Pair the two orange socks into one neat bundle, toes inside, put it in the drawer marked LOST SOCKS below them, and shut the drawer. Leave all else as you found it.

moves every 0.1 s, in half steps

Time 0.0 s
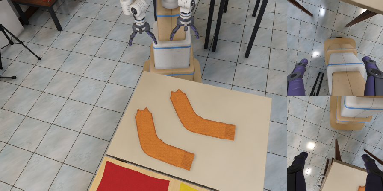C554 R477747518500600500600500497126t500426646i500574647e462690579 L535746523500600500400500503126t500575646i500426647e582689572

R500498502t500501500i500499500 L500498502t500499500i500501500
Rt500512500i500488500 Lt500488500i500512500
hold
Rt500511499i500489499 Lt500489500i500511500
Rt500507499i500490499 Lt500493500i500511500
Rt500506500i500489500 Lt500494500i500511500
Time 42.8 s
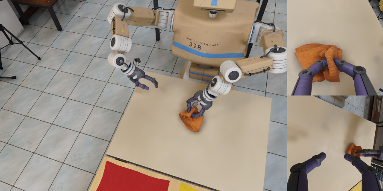C554 R487748440558581494577442472043t500470646i500529646e454687506 L533766413451587502442466574002t500502643i500484644e620700431

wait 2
L504496501t500480487i500534481
L506494498501500502500t500498497i500517493
L509492495503500503500t500520502i500494501
L509490494t500528502i500485502
L509490494503500503500t500528502i500480503
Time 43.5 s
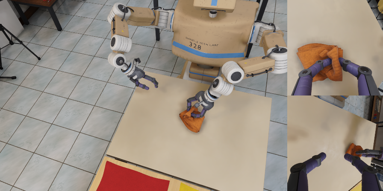C554 R487748440558581494577442472043t500470646i500529646e454687506 L534765412450586503443464574020t500518645i500482645e621700431

L507490496t500515501i500486502
L506494498t500504500i500495500
L501496502t500499500
L490498517502500501500t500498500i500501500
L480498532505500505500
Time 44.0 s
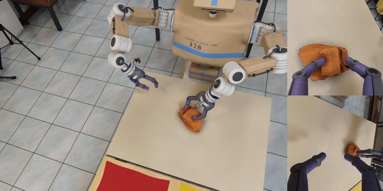C554 R487748440558581494577442472043t500470646i500529646e454687506 L534764412449586505443462573047t500532646i500469646e622700431

L472498541505500505500
L470498543505500505500
L469498546
L468500548
L468500548
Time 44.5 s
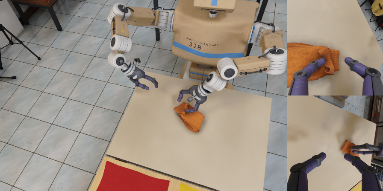C554 R487748440558581494577442472043t500470646i500529646e454687506 L526764422447584508444458572045t500531646i500469647e617701431

L466498549
L467490546502500501500
L474478540505500503500
L483456528506500507500
L490440517508502508500
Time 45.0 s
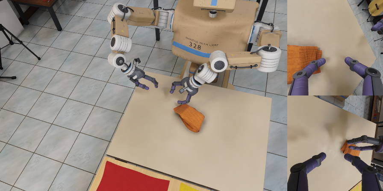C554 R487748440558581494577442472043t500470646i500529646e454687506 L517760433445583510445455571045t500531646i500469647e611700434

L498456507
L501480504503500503500
hold
hold
hold
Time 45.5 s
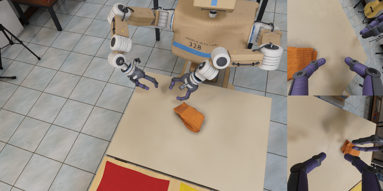C554 R487748440558581494577442472043t500470646i500529646e454687506 L516754434443581512446452569045t500531646i500470647e612698434

B500494498
B500485494
B500474491
B499462487
B499452483
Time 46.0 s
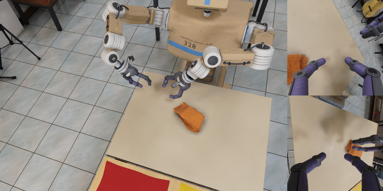C554 R476748445558581492576443470043t500470646i500529646e444687513 L505754439443581514448451570045t500531646i500470647e600698437

B498445480
B498438477
B498435476
B498430475
B498429475
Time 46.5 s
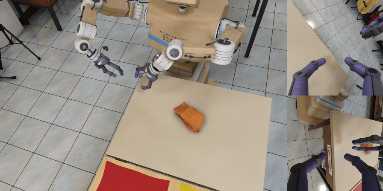C554 R439748466557581488574442464043t500470646i500529646e414687535 L468754457444581518454452574045t500531646i500470647e563698447

B498430474
B498436476
B498439478
B498445480
B499454483
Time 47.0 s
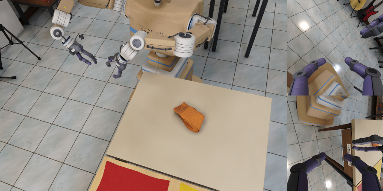C554 R403748490556581483570442459043t500470646i500529646e384687561 L431754479446581523460452578045t500531646i500470647e526698460

B499463487
B499475491
B500487495
hold
hold
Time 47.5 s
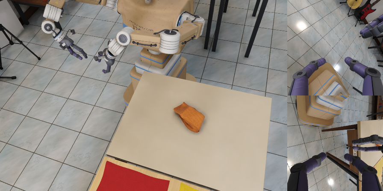C554 R392748499556581481569442456043t500470646i500529646e374687571 L419754487447581525463452579045t500531646i500470647e513698466

hold
hold
R518518486493504499500t500504500i500496500 L539498479496498497500t500506500i500494500
R538536469485508497500t500508498i500489497 L577496453493494495500t500518500i500482500
R547544460480512497500t500503500i500497500 L599496439490492494500t500528500i500471500
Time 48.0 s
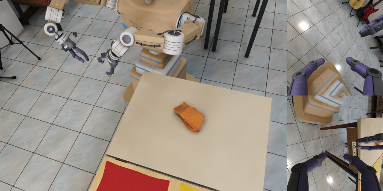C554 R395752496556579476568440458036t500474646i500526646e371692572 L426754482448582521460454580057t500537646i500464647e519697463

R544542459479512495500t500509498i500487497 L598496442490494494500t500535500i500463500
R544542459479512495500t500498501i500503502 L598498442489494492500t500527500
R545542461478512496500 L595498443491494491500t500517499i500483499
R545542461478512496500 L595498443491494491500t500505499
R545542461479512495500 L596496442489492492500t500501500
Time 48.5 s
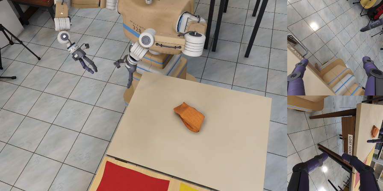C554 R406764484555572457561430463033t500475646i500524647e365705573 L451754466451587511453464581126t500575646i500426647e540695457

R545542461479512495500i500501500e495546482 L596498442489492492500
R545544461479510495500e498542479 L595496443490494494500
R546546458478512496500 L596496442492494493500
R544546459478512496500 L595498443491492491500
R545544461479512495500 L593498444491492491500
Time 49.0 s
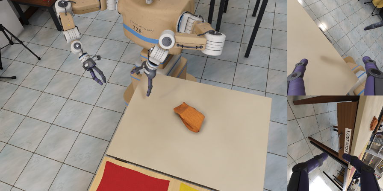C554 R416774474553562442556423469035t500474646i500525647e364717567 L473754452455589501447472580126t500575646i500426647e561696457

R545546461479512495500 L593496444489494492500e561494517
R545544461479512495500 L594496442489494492500e560488523
R544544459479510495500 L594496442489492492500e555492523
R543544457480510497500 L595498443489492492500e550496521
R542542455483510498500 L593498444489492492500e546496523
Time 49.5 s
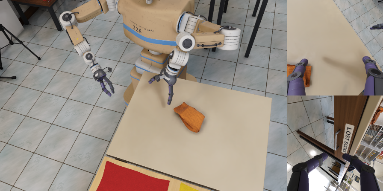C554 R428787461549547427550416479035t500474646i500525647e368732559 L500754435461592489440484579126t500575646i500426647e578695462

R538536455487508498500 L592496443489492492500e539496522
R533532455492504497500 L590496444489492492500e534504518
R532528454495502498500 L593496444489492492500
R530524455 L593496444489492492500
R530522455 L592496443489492492500
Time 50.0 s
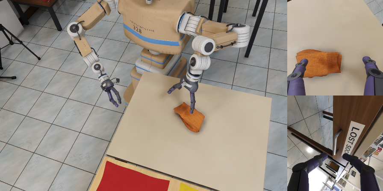C554 R437796449547542422548414483035t500474646i500525647e378743548 L524754419467592479435494575126t500575646i500426647e588697467

R527522456 L586496448489494492500
R516512475 L553496468493496495500
R505502493 L519496490
hold
hold
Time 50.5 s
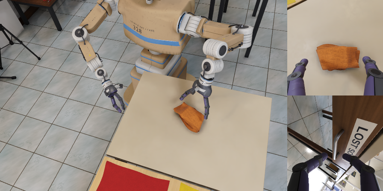C554 R441799443547542422548414483035t500474646i500525647e384746543 L537754411471592474432500574126t500575646i500426647e592700469

hold
hold
L497496504
L494494505
hold
L497496504
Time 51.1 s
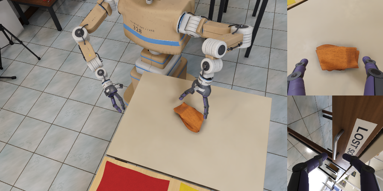C554 R441799443547542422548414483035t500474646i500525647e384746543 L536754412471592473432500574126t500575646i500426647e591699469

hold
hold
R509506486 L494536501
R518514470 L488572499
R524518465 L492584497
R520514469 L496568500e503522494
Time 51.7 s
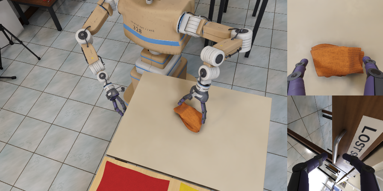C554 R444802437547542422548414483035t500474646i500525647e390749539 L534766411471592474432500574126t500575646i500426647e592705467

R515510476 L499550503e503516496
R511506483 L500534504
R506502490 L500518504
hold
L499498503
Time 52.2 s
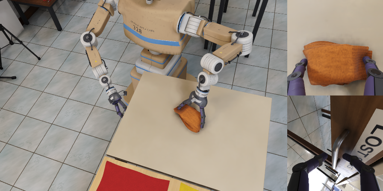C554 R447804433547542422548414483035t500474646i500525647e396751536 L534774411471592474432500574126t500575646i500426647e594708467

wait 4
R497498504
hold
R499496503
hold
hold
Rt500505500i500495500 Lt500488500i500512500
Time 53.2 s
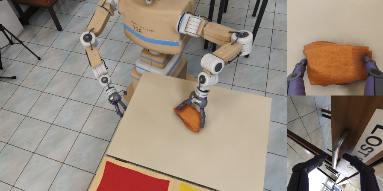C554 R446804433547542422548414483035t500474646i500525647e396751536 L534774411471592474432499574126t500575646i500426647e594708467

hold
Ri500495500 Lt500488500i500511500
Rt500505500i500495500 Lt500491500i500510499
Ri500495500 Lt500492500i500511499
Rt500505500i500495500 Lt500493500i500511500
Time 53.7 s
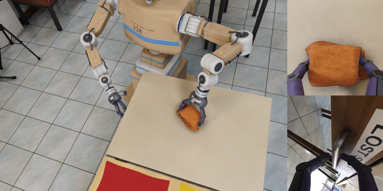C554 R446804433547542422548414483020t500481646i500518647e396751536 L534774411471592474432499574101t500560646i500443647e593708467

Rt500505500i500495500 Lt500493500i500512500
Rt500505500i500495500 Lt500493500i500513500
Rt500505500i500495500 Lt500492500i500512500
Rt500505500i500494500 Lt500491500i500512500
Rt500505500i500494500 Lt500491500i500512500
